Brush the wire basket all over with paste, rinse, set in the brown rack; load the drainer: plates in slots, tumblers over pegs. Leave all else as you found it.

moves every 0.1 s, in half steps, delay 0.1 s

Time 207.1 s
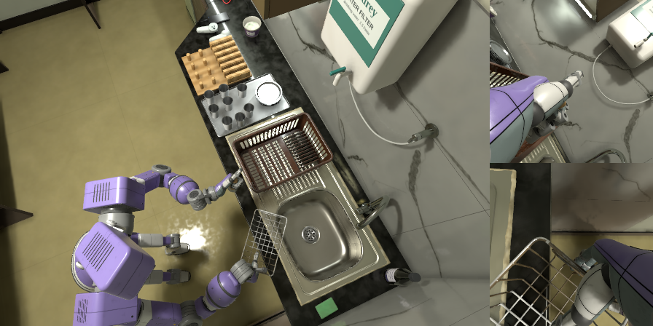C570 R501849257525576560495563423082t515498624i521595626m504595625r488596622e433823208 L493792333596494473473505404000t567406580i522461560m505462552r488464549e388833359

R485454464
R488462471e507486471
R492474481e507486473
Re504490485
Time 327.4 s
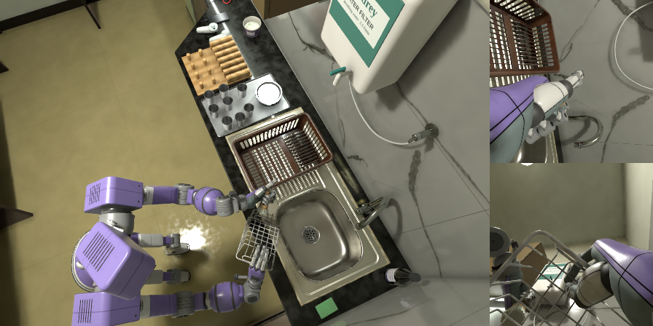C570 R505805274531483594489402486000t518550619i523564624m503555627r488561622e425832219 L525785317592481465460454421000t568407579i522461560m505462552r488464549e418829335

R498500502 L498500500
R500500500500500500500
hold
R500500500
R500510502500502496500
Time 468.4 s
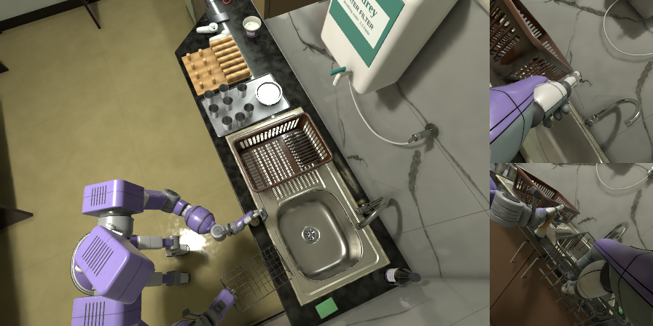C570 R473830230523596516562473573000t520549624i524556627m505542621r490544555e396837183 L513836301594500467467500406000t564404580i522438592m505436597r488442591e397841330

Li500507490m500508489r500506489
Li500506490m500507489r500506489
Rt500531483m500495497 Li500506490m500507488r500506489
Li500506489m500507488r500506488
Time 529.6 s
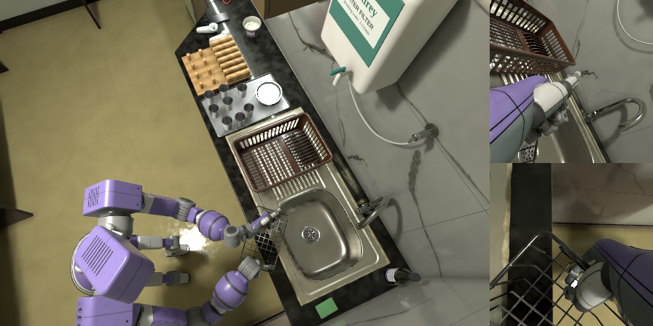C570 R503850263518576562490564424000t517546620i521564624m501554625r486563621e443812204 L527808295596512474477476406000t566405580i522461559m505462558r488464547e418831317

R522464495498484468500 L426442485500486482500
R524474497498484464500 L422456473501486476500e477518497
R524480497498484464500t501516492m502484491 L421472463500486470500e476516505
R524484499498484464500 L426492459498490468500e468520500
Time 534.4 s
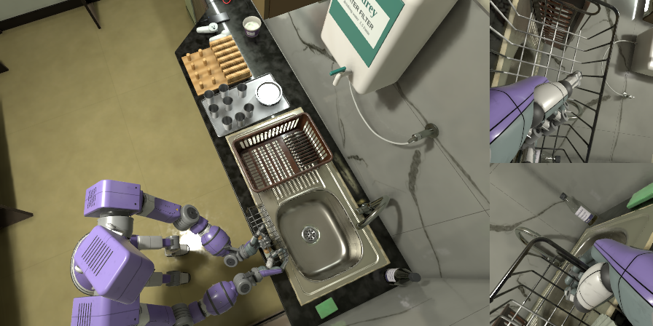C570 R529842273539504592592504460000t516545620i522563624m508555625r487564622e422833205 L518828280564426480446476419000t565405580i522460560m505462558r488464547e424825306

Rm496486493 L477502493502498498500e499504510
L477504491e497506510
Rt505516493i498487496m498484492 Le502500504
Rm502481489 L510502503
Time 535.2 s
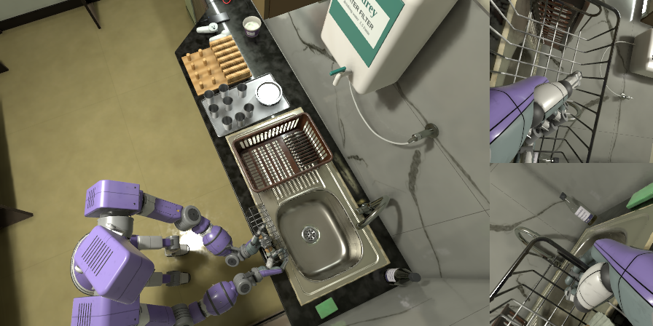C570 R529842273540504592592504460000t515545620i520563624m505555625r487564622e422833205 L517827280564425480447477418000t565405580i522460559m505462557r488464547e425824306

L476504489
L494502499
L515502508
L521500509
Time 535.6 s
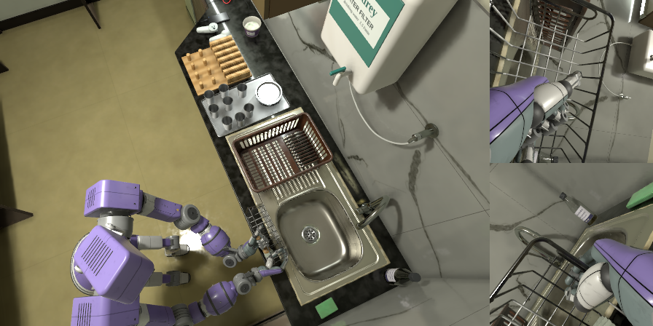C570 R529842273540505592592504460000t515545620i520563624m505555625r487564622e422833205 L516827280563425480447477418000t565405580i522460559m505462558r488464547e425824307

L515502506
L492502497
Rt507516493 L474504489
L481504492
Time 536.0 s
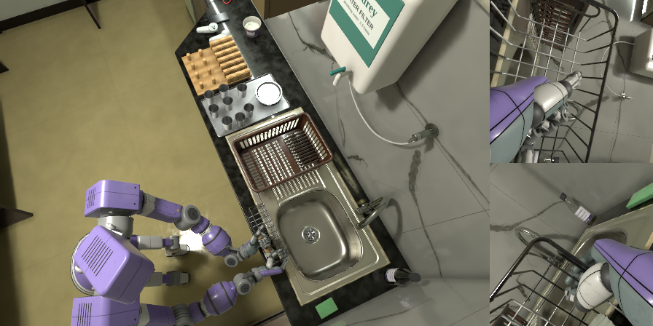C570 R529842273539504592592504460000t515545620i520563624m505555625r487564622e422833205 L515828280564426480447477418000t565405580i522461559m505462557r488464548e424825308

L498502498
L515502504
L523500509
L509502505
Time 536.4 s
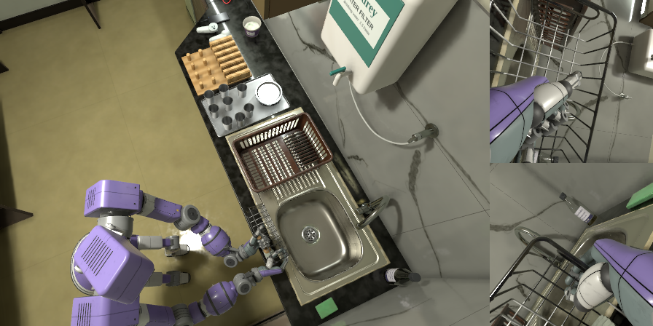C570 R529842273540504592592504460000t515545620i520563624m505555625r487564622e422833205 L517827280564426480447477419000t565405580i522460559m505462557r488464547e425824306

L487502496
L479504491
L483504494
L502502502
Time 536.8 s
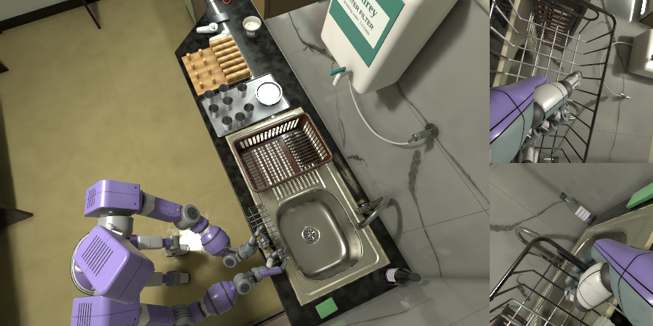C570 R529842273539504592592504460000t515545620i520563624m505555625r487563622e422833205 L514828280563425480447477418000t565405580i522461559m505462557r488463548e424825308

L521500509
L521500509
L506502503
L485502492e499504512
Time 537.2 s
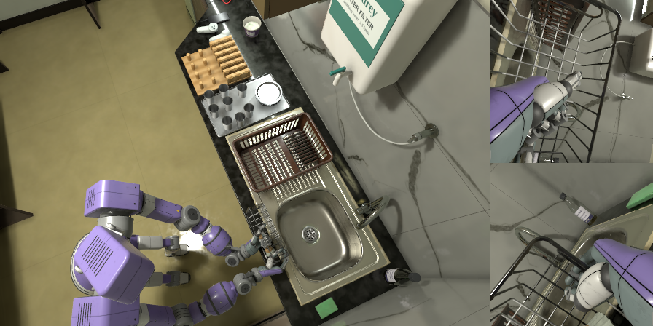C570 R529842273540504592592504460000t515545620i520563624m505555625r487563622e422833205 L517827281564426480447477419000t565405580i522460559m505462557r488464547e425824306

L470504488e494510519
L477504491
Rt508516492
Li501497498
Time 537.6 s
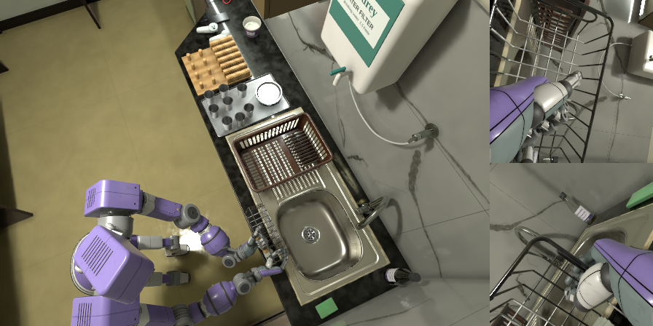C570 R529842273539505592592504460000t515545620i520563624m505555625r487563622e422833205 L513827279563425480447478418000t565405580i522461559m505462557r488463548e424825308

hold
L500504498
L504508501
L511512505499502504500
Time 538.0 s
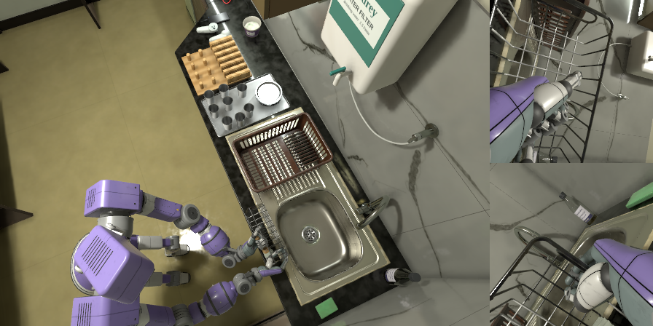C570 R529842273539505592592504460000t515545620i520563624m505555625r487563622e422833205 L514828280563425480447478418000t565405580i523461559m505462557r488463548e424825308

L517510508
L519510510
L502508502
L481510494
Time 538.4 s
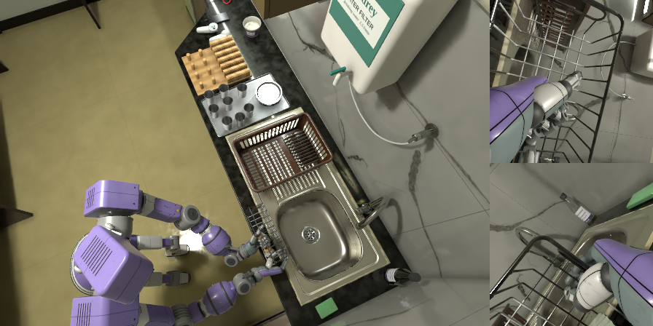C570 R529842273539504592592504460000t516545620i520563624m505555625r487563622e422833205 L516828280564426480447476419000t565405580i523460559m505462557r488464548e425824307

L477510493
hold
L508506501
L523504509
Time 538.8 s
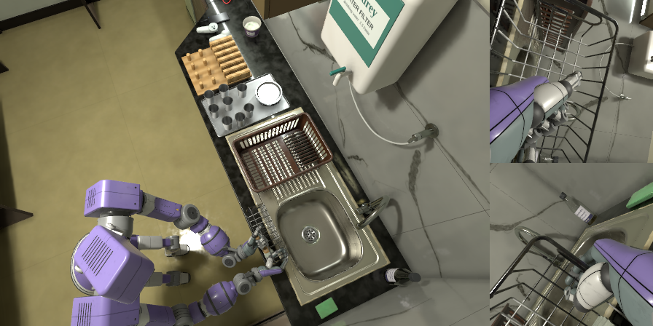C570 R529842273539505592592504460000t516545620i520563624m505555625r487563622e422833205 L515828280563425480447477419000t565405580i523460559m505462557r488464548e424825307

L515506508
L498508500
L483510494
L477508491
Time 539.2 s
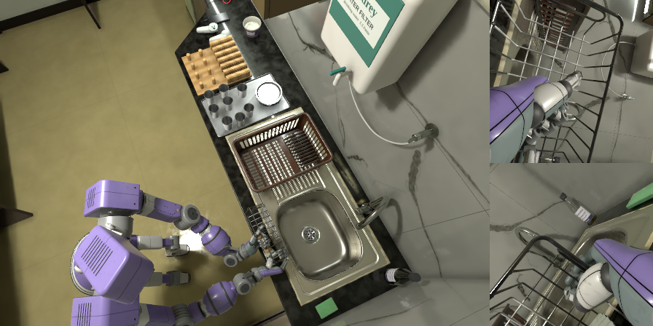C570 R529842273539504592592504460000t516545620i520563624m505555625r487563622e422833205 L515828280564426480447476419000t565405580i523460559m505462557r488464548e424825308

L492506497
L513506504
L519506508
L513506508
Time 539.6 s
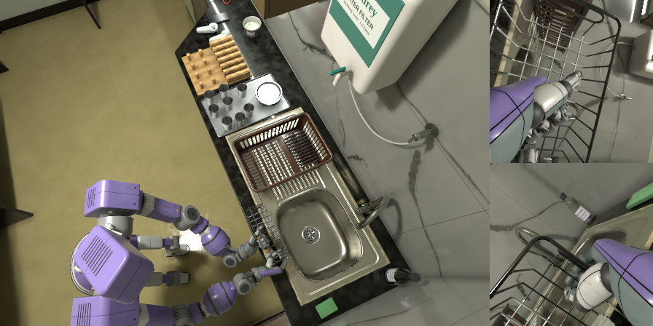C570 R529842273539504592592504460000t516545620i520563624m505555625r487563622e422833205 L516828280563425480447476419000t565405580i523460559m505462557r488464548e425824306

L494508499
L477508491
L481508492
L496506499
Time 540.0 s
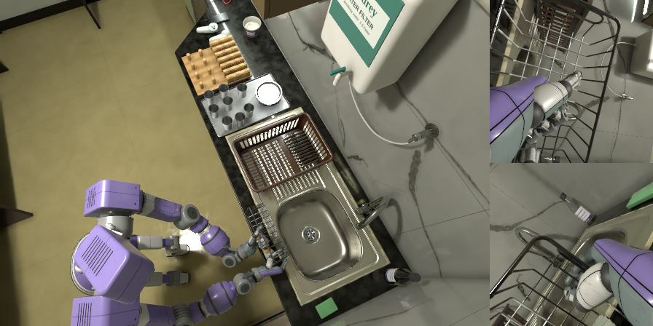C570 R529842273539504592592504460000t516545620i520563624m505555625r487563622e422833205 L514828280564425480447476419000t565405580i523461558m505462557r488463549e424826308

L513504504
L521504509
Rt507515493 L509506505
L490508497e501502506
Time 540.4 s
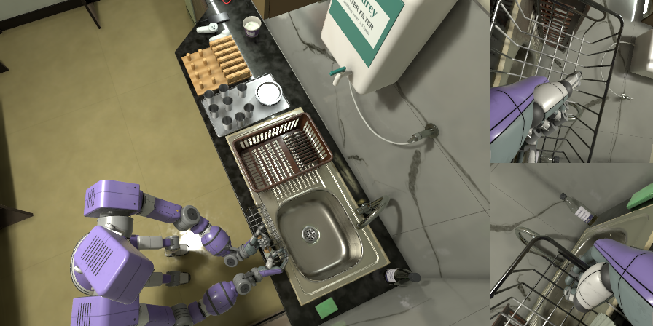C570 R529842273539504592592504460000t516545620i520563624m505555625r487563622e422833205 L516828280564426480447476419000t565405580i523460559m505462557r488464548e425825306

L479508493
L481506492
L502506502
L521504509
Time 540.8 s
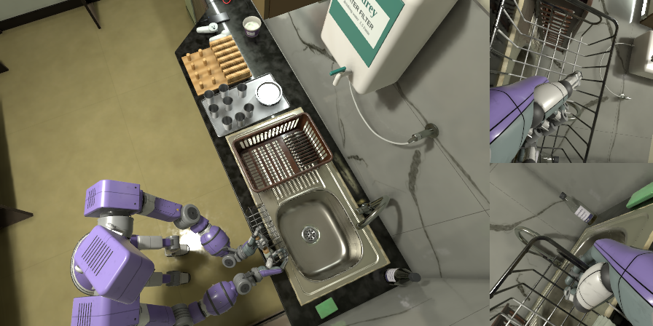C570 R529842273539505592592504460000t516545620i520563624m505555625r487563622e422833205 L514828280563425480447477419000t565405580i523461559m505462557r488464549e424825307

L519506508
L506506503
L487506496
L472508489
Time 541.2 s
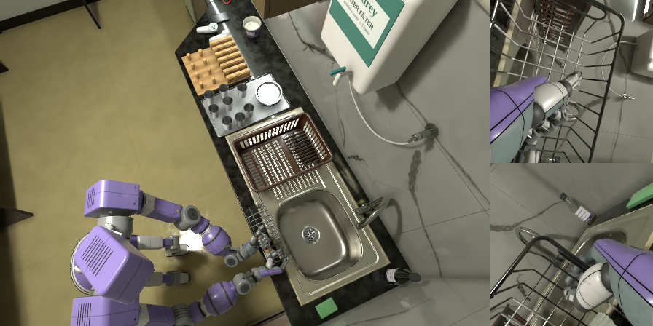C570 R529842273539504592592504460000t516545620i520563624m505555625r487563622e422833205 L516828280564426480447476419000t565405580i523461559m505462557r488464548e425825307

L477508491
L487506496
hold
hold
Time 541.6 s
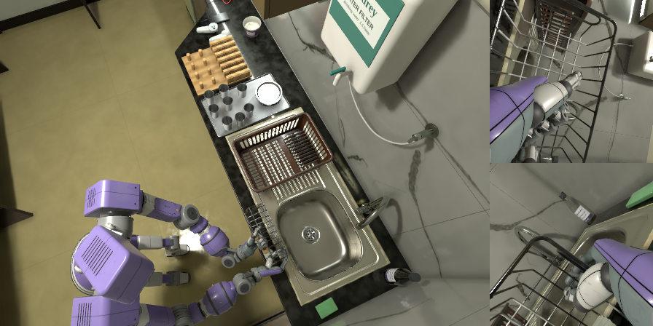C570 R529842273539505592592504460000t516545620i520563624m505554625r487563622e422833205 L513828280563425480447477418000t565405580i523461558m505462557r488463549e424826308

L498494496e504498520
L492482497498502502500e504498534
L466480500498502496500e493508543
L446482501497504488500e485514540
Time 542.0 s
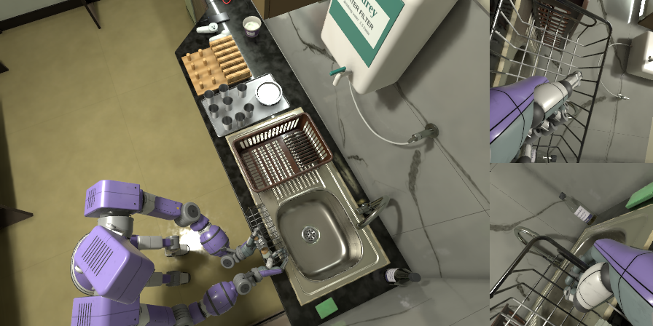C570 R529842273539504592592504460000t516545620i520563624m505555625r487563622e422833205 L510825279562424481446477419000t565405580i523461559m505462557r488464548e424826313

L458490483500510484500e491510511
L483500464504514485500e501500478
L508512467503512492500e509490457
L522520485e510488448
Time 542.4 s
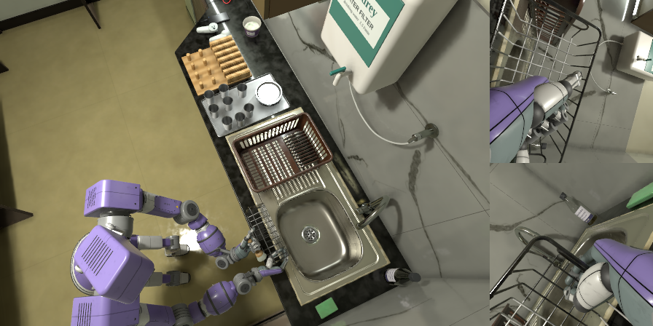C570 R529842273540504592592504460000t516545620i520563624m505555625r487563622e422833205 L505825274553419475438483423000t565405580i523461559m505462557r488464548e423826311

L520520498500502500500e505492459
L508518501e499498474
Le499502490
hold
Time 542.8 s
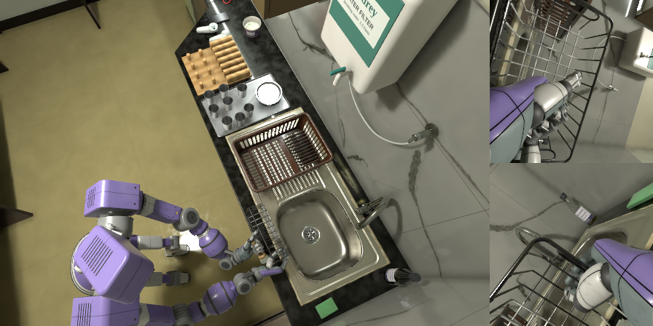C570 R529842273540504592592503460000t516545620i520563624m505555625r487564622e422833206 L507828274552418475437483424000t565405580i523461559m505462557r488464548e424825304

hold
L502508504504496501500
L501510510510490503500
L495506521519482506500
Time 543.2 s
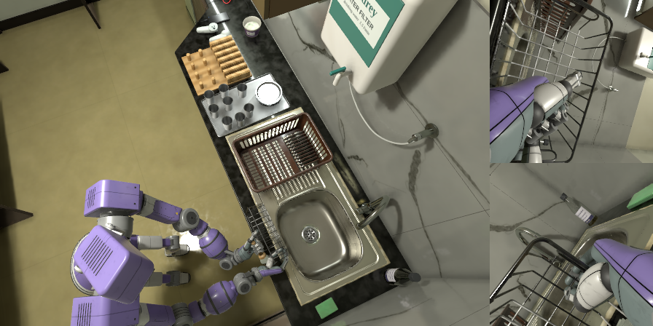C570 R529842273540504592592503460000t516545620i520563624m506555625r487564622e422833206 L507828274553419474439485422000t565405580i523460559m505462557r488464548e424825304

L486502532523478509500
L485492528519482508500
L492484513510492503500
L503490492498506496500
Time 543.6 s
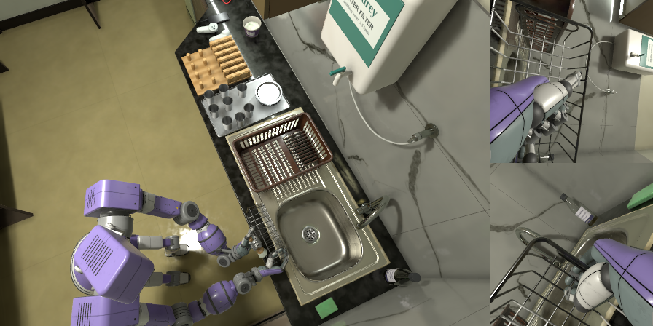C570 R529842273540504592592503460000t516545620i520563624m506555625r487563622e422833206 L505827278560425472448490415000t565405580i523461559m505462557r488464548e423827314

L513498476485518490500
Rt506514494i500486495r501496499 L517510474483518490500
L514520484487512494500
L504518500498502500500
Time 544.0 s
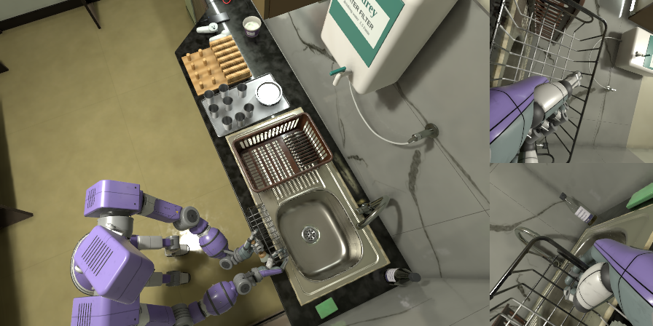C570 R529842273540504592592504460000t516545620i521563624m506555625r487564622e422833205 L508828273552418474439485423000t565405580i523461559m505462557r488464548e424825303

L496512513509492505500
L487508528517482508500
L484502534524478511500e498514565
L487492526e503504556
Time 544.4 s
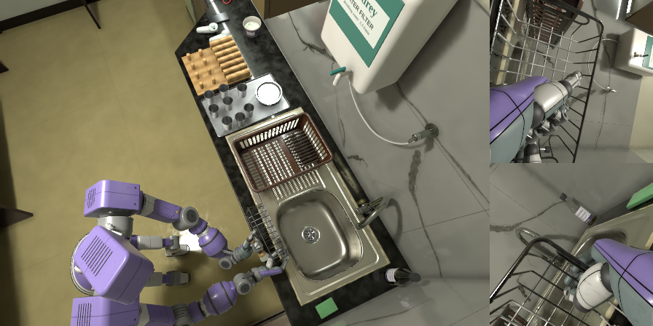C570 R529842273540504592592504460000t516545620i522563624m506555625r487564622e422833206 L506828276558423473446489416000t565405580i523460559m506463557r488464548e423826310

L495484509506496501500e506498530
L506490487493508495500
L513500474483518490500
L515514476483518492500
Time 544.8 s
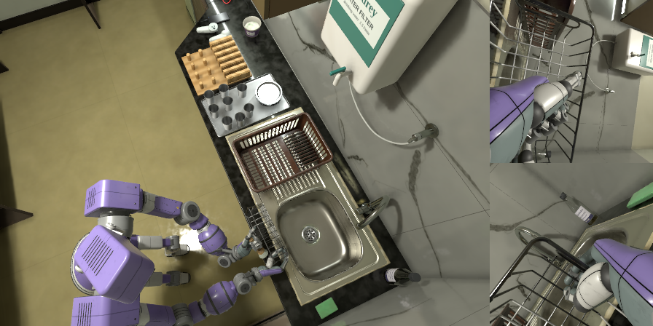C570 R529842273539504592592504460000t517545620i522563624m506555625r487563622e422833205 L507826275555421474442487420000t565405580i523461559m505462557r488464548e424825309

L511522489492510497500
L500516504502498502500
L494510517511488505500
L487506528519480508500e500508550
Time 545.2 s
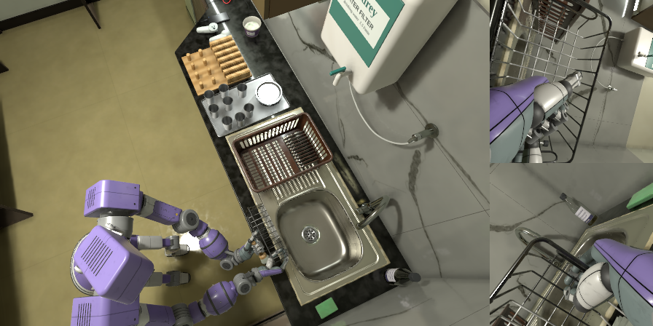C570 R529842273540504592592504460000t517545620i522563624m506555625r487564622e422833206 L507828274554420474441486421000t565405580i523460559m506463557r488464548e423825304

L484502532523478509500e502508564
L489494522515488506500e502502548
Rr501494498 L499486504502500500500
L508490485491512495500
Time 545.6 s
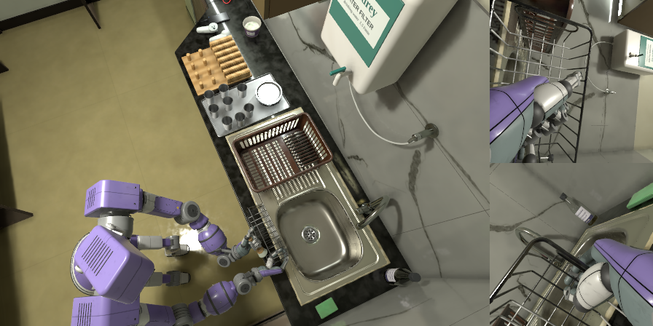C570 R529842273540504592592504460000t517545620i522563624m506555625r487563622e422833206 L506827278559424473447490416000t565405580i523461559m505462557r488464548e424826313

L515500472483520490500
L515514478485516492500
L511524491492508497500
L499518508504496503500
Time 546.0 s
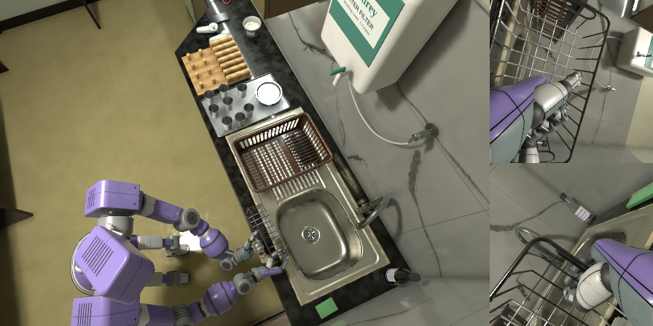C570 R529842273540504592592504460000t517545620i522563624m506555625r487563622e422833205 L508828273551418475438485423000t565405580i523460559m505463557r488464548e424824302

L491508521515486508500
L486504534521478509500
L484502534523478509500
L490494517512490503500
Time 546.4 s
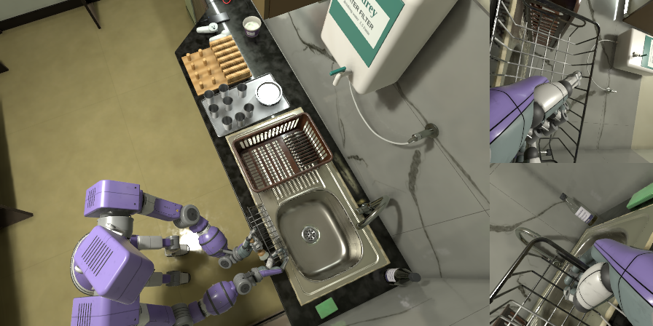C570 R529842273540504592592504460000t517545620i522563624m506555625r487563622e422833206 L506828277559424473448490415000t565405580i523460559m506463557r488464548e424826311

L500488498500504498500
L510492483487514494500
L515500474481520490500
L513516478487516494500
